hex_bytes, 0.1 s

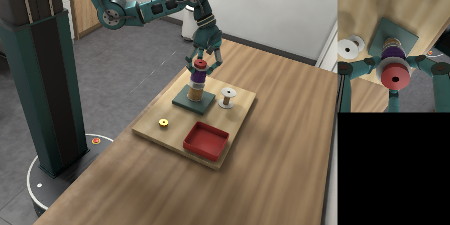R 159 544 885, -4 100 1, -86 -4 51, 46, tips 0 -33 152, 27 16 153, -26 15 152. Base. Camera 1520, 6 65 76, 100 -9 0

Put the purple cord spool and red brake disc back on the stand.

80480780D84B7DA800C9C8008008007FF80C809800800800800800800
